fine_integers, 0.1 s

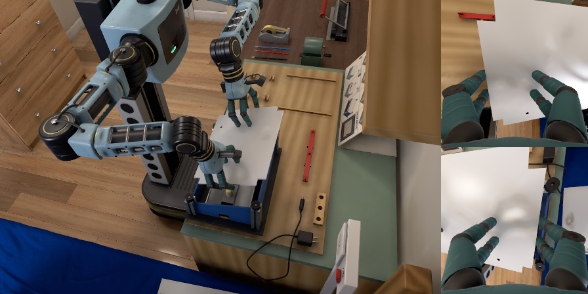R 400 -412 1001, 31 23 -92, 6 -97 -22, 63, tips 19 -36 131, 19 43 130, -19 43 130, -19 -36 131. L 404 -198 999, 30 -22 -93, -8 -98 21, 69, tips 19 35 131, 19 -50 131, -19 -50 131, -19 36 131. Base. Camera 587 -896 1793, -23 56 -79, 96 27 -9
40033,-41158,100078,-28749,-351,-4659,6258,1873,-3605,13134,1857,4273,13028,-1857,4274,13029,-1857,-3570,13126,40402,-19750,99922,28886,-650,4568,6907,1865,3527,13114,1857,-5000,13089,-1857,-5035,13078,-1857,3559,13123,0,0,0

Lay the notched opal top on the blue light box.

38900,-43615,98580,-28688,-361,-4818,4744,1875,-3585,13132,1857,3151,12975,-1857,3177,12978,-1857,-3534,13123,39190,-22897,98561,28710,-651,4855,5399,1866,3517,13116,1857,-3804,13164,-1857,-3810,13154,-1857,3520,13102,-1,10,0
